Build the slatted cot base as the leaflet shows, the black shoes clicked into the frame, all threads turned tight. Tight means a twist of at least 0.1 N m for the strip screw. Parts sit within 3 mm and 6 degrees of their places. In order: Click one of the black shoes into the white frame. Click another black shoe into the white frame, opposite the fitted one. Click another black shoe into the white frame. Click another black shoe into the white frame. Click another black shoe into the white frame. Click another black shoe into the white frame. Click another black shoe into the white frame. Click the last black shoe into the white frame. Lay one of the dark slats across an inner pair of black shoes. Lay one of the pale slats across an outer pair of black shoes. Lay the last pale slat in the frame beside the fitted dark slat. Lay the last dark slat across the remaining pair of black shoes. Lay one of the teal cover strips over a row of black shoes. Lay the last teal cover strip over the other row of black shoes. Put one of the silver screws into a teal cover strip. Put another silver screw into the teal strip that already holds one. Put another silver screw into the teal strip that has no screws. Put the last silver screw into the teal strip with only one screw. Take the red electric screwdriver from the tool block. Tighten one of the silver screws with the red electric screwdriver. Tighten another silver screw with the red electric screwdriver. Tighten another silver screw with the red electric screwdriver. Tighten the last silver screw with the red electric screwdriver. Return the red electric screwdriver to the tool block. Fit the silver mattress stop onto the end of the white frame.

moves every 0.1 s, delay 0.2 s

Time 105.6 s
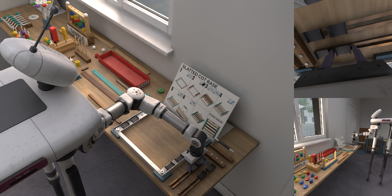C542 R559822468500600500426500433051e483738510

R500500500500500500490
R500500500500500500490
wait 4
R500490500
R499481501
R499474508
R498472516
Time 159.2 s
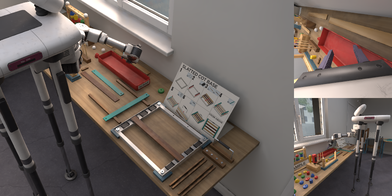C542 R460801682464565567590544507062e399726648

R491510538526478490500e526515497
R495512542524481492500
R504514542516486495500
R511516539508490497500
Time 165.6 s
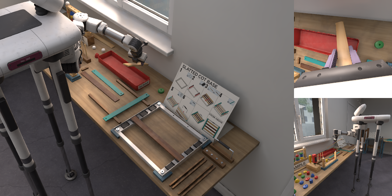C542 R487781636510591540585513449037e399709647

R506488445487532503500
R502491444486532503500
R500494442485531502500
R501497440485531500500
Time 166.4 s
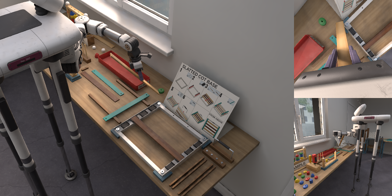C542 R492775588524596485509482402037e403718648

R536516457492521484500e526541493
R538518460493519483500
R539519462494517483500
R539521463495516483500
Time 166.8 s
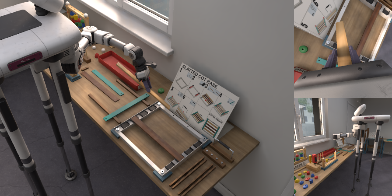C542 R504781571535587466477473406037e411731646

R538521463496515482500
R538521464497514481500
R538522465497513481500
R537522466497512481500
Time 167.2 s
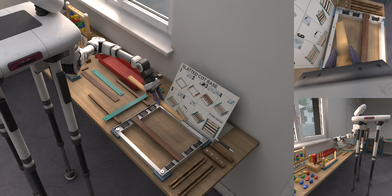C542 R521790555546574451449477417037e422746641

R535522467498510482500
R532520471499508484500
R527518475499507486500
R520515482500505490500
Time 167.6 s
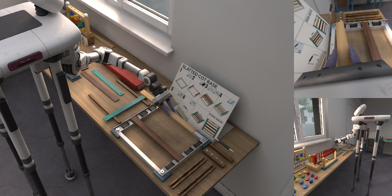C542 R536799540554559440431490428037e432758632

R514511488500503493500
R507506494
hold
hold
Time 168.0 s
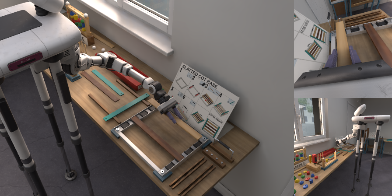C542 R544805533557551436426500433037e439764625

hold
R501504500503500498500
R501508500505500496500
R501511499507500495500
R501512499508500494500
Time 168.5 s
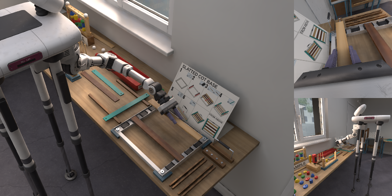C542 R544806533559551437426503433037e439765624

R501510499507500495500
R500507500504500497500
R500507500502500499500
R501509500
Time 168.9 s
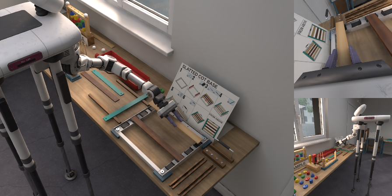C542 R544810533562553442426515434037e438769623

R502508498
R503506496500500499500
R502504497499500499500
R501504499498500499500
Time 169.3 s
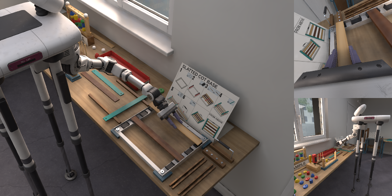C542 R545814532563553443426516434037e438770621

R500503500498500499500
R498502500499500499500
R496501499
R496501498499500501500
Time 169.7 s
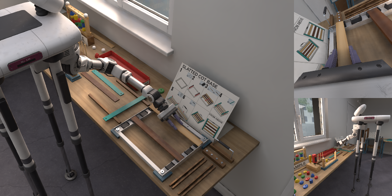C542 R545816532564550442427516434037e437772621

R497502499495500505500e506490504
R498504499492500508500
R499505500493500508500
R500505500494500507500
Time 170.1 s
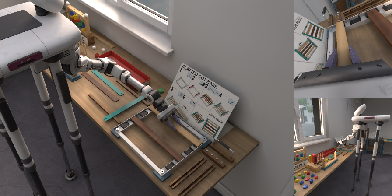C542 R544816531561550439426510434037e439768622

R501504501
hold
hold
R500501501
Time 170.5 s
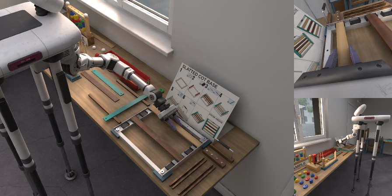C542 R545818532558551436426500433037e441765623

R500500501500500500517
hold
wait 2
R500500500
hold
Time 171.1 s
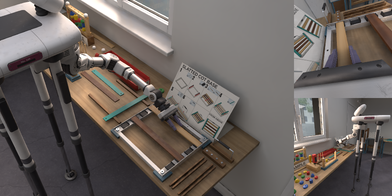C542 R545818532558551436426500433045e441765623

R500497499
R500488500
R498478503500499501500
R490475518501494509500e490486515
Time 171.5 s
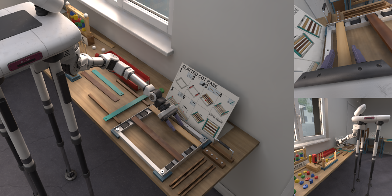C542 R545817532558551436426500433054e441765623

R480477535502488519513e483479522
R473484548502483524500e478478524
R469491554502478527500
R467496556502474527500
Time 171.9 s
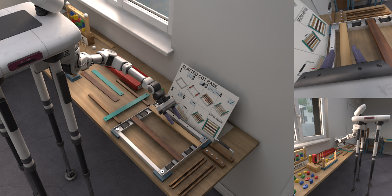C542 R540807540556559442433491426054e437759629

R467498557503472525500
R468500559504470524500
R469500560505468522500
R472500561506466519500
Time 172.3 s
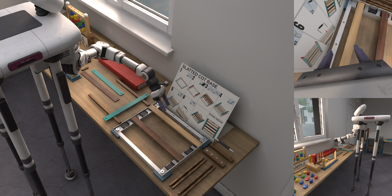C542 R526804563547580463471474408067e426751638

R474499562507465516500
R476499564508464513500
R477500563509464511500
R479500558509467508500
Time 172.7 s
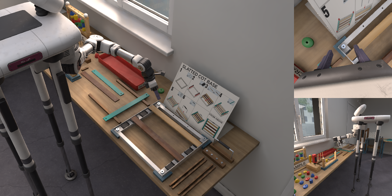C542 R514804590534594490526481405067e418743643

R482500550509471506500
R486500536507479504500
R491500523505486502500
R496500512503493501500
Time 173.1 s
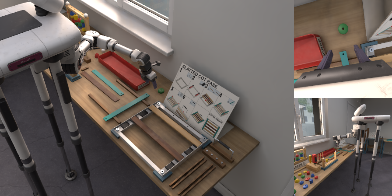C542 R504803616519597518572499431067e412737645

hold
hold
hold
hold
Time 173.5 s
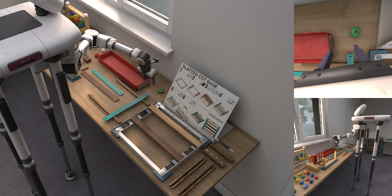C542 R502803620516596523578502437067e412736645

hold
B500502500
B500505500
B500510500
B500514500
B500518500
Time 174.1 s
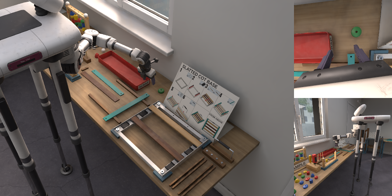C542 R501803621516596523578502437067e411736646

B500521500
B500525501
B500528501
B500532500
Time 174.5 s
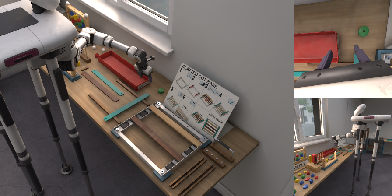C542 R496803628516596523578502437067e406736651

B500534500
B500536500
B499538501
B499541501
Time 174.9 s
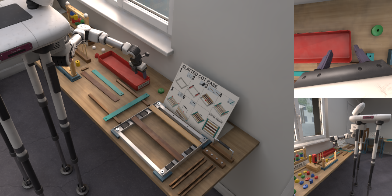C542 R486803638516596523578502437067e397736662

B500542501
B500543500
B500544500
B500544500
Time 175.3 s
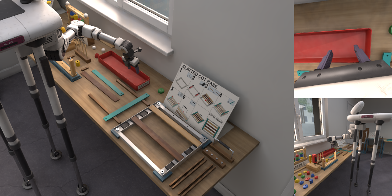C542 R474803652516596523578502438067e385736675

B500544501
B500543501
B500542501
B500541500
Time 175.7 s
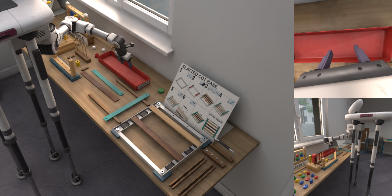C542 R461803666516596523578502438067e372736689

B500540500
B500538500
B500536501
B500533501
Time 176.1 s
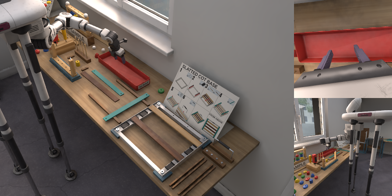C542 R448803680516596523578502438067e359736702

B500530500
B500527500
B500524500
B500520500
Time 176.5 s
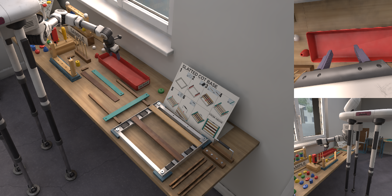C542 R439803690516596523578502438067e349736713

B500517500
B500513501
B500509500
hold
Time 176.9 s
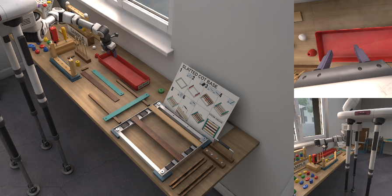C542 R433803697516596523578502438067e343736720

hold
hold
hold
hold
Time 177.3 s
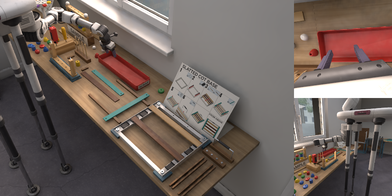C542 R432803698516596523578502438067e342736722

R496500512502493501500
R491501526505485501500
R485502541509477501500
R481502553512471501500
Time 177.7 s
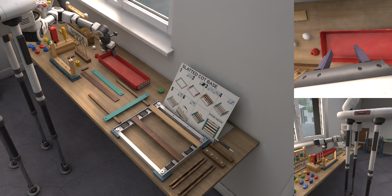C542 R431803701513596526583504444067e342736722

R479503560515467500500
R477504562517466498500
R476508562519466497500
R476512561520467496500
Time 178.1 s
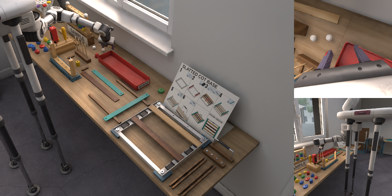C542 R422805724496589546598511486067e340735722

R476515559522470495500e509503498
R476516559523472495500e515499498
R478514559522474495500e521497497
R479513558521477496500e521503495
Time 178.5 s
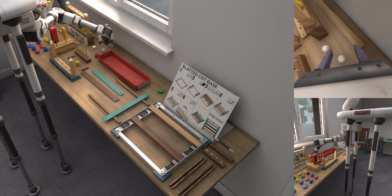C542 R411810751475572564593501535067e341737722

R479510556516482499500e519510494
R477509551510487502500e515514494
R474507544504491506500
R474504535498493508500
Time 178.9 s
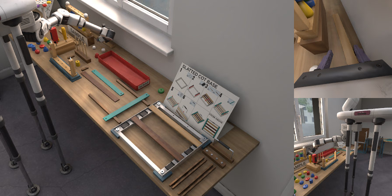C542 R401815775455555570578486561067e349739720

R480501523494494508500
R488499511493496507500
R494499504496498505500
hold
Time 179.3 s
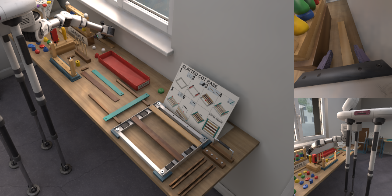C542 R391817788441551563571496570067e354743718

hold
hold
R500509501
R500517501
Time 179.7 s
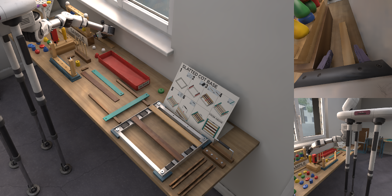C542 R390817789439551561571500571067e356743717

R501520500
R501517500
R501509500
R500504500
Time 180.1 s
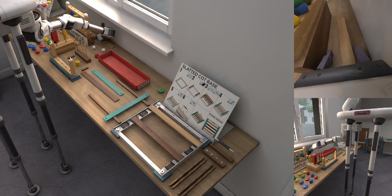C542 R391824789439550561571500571067e359748714

hold
hold
R500502500500500499460
R500500500500500499460
R500500500500500499460
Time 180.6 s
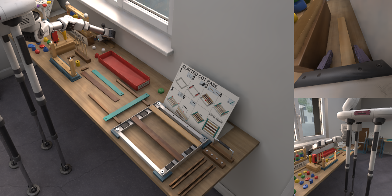C542 R391824789438550561571501571067e360749714

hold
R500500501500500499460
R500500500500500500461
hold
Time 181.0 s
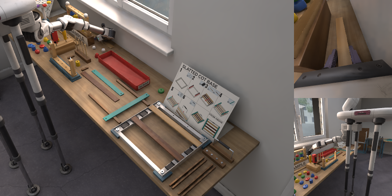C542 R391824789439550561571500571038e359748714

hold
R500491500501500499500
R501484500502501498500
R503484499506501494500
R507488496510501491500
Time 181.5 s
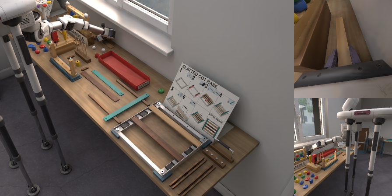C542 R391822789439550561571499571037e358747715

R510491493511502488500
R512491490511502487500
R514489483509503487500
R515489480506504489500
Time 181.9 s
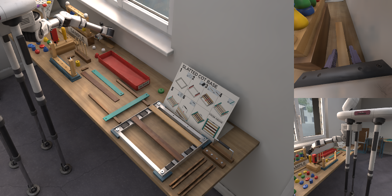C542 R394817787447549569571481568034e352742718

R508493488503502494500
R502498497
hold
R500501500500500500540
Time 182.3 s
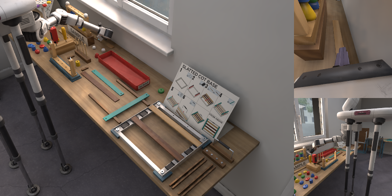C542 R399812781458549576570464562000e346740720

R498502502498500503540
R495505505495499507540
R493508507492498510540
R492510508490498512536
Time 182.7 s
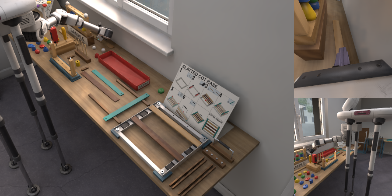C542 R398813781457550575570466563006e347740720

R492510509489498513500
R492510508490498512500
R494507506493498509500
R496504504495499506500
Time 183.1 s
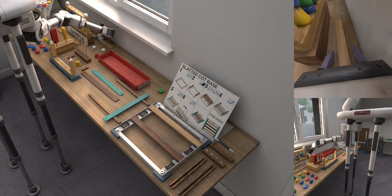C542 R395817785444551565572490569057e355743717

R498502502
hold
hold
R500506500
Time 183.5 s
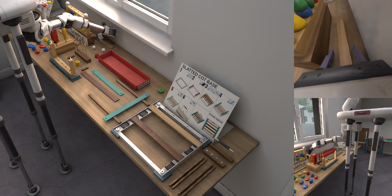C542 R393819787440551561571500570057e358745716

R500512500
R500514500
R499511500
R499506500
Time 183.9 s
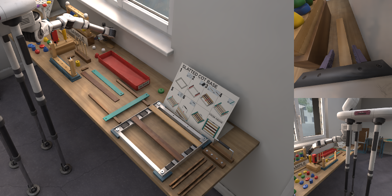C542 R393822787440551561571500570057e359746715

R500504499500499500500
hold
hold
R500502499499500499460
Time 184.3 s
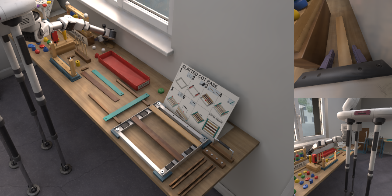C542 R393824787439550561571500570056e360748714

R500500500499500499460
R500499500500500499460
R500499500500500500460
R500500500500500500460
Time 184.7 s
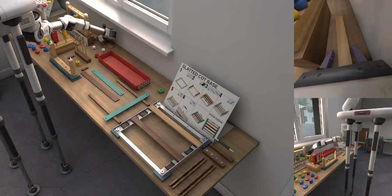C542 R393824787439551561571501570047e360748714

hold
hold
hold
R500495500
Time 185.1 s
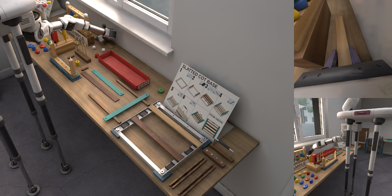C542 R393824787439551561571500570037e360748714

R499489500
R499487500
R500489500
R500494500
R500498500
